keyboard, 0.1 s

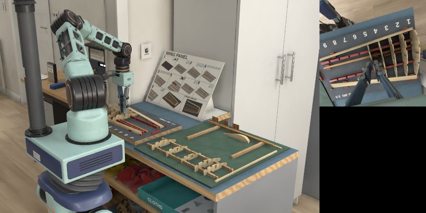R -171 630 1794, 0 100 0, -66 0 75, 12. Base. Camera 701, 0 33 95, 100 1 0

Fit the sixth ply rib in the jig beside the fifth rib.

> d10 r10 s13
